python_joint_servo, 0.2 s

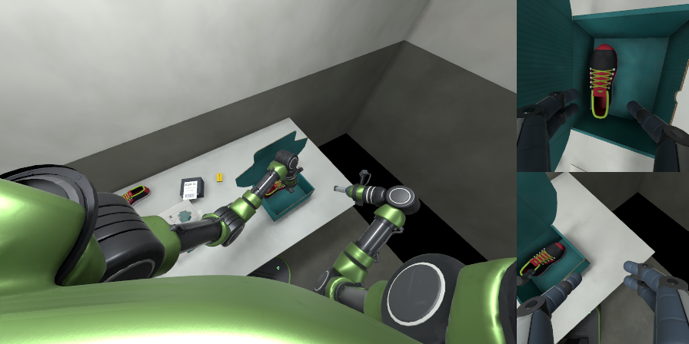R joints 30 -5 123 53 -109 66, 477 -308 1101, 53 3 -85, 7 -100 0, 59, tips 0 -39 145, 12 37 147, -12 37 146. L joints -30 18 80 22 -98 75, 529 -44 969, 31 15 -94, -68 -66 -32, 68, tips 0 43 145, 12 -42 146, -12 -42 146. Torso joints 799. Base. Camera 100 11 1788, 49 9 -87, 18 -98 0
right.servo_j([0.529, -0.085, 2.145, 0.932, -1.904, 1.158])
right.gripper.move(0.059)
right.move_thumb(0.000, -0.039, 0.145)
right.move_index(0.012, 0.037, 0.147)
right.move_middle(-0.012, 0.037, 0.146)
left.servo_j([-0.531, 0.307, 1.398, 0.382, -1.707, 1.304])
left.gripper.move(0.068)
left.move_thumb(0.000, 0.043, 0.145)
left.move_index(0.012, -0.042, 0.146)
left.move_middle(-0.012, -0.042, 0.146)
torso.move(0.799)
base.move(0.000, 0.000, 0.000)

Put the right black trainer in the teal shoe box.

right.servo_j([0.529, -0.086, 2.147, 0.932, -1.904, 1.158])
right.move_index(0.012, 0.038, 0.147)
left.servo_j([-0.525, 0.267, 1.453, 0.383, -1.723, 1.303])
left.gripper.move(0.078)
left.move_thumb(0.000, 0.051, 0.145)
left.move_index(0.012, -0.050, 0.146)
left.move_middle(-0.012, -0.050, 0.146)
